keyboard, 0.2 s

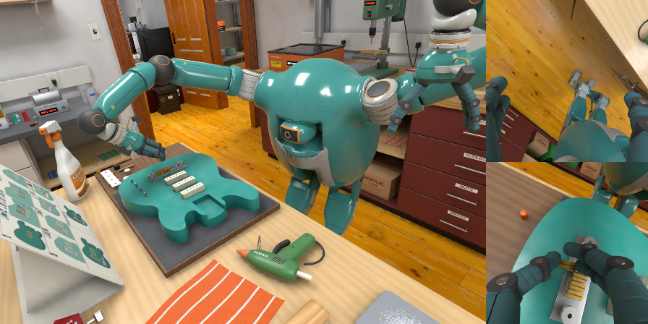R -324 419 871, 49 73 47, 84 -26 -47, 8, tips 0 -15 145, 12 4 145, -12 16 147. L 360 263 570, 0 100 0, -99 1 13, 126, tips 0 75 145, 12 -74 147, -12 -74 147. Base. Camera 1397, -5 48 88, 99 11 0

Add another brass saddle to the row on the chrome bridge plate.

R> d18 f5 s6 e7 x8 thumb 0 0 1
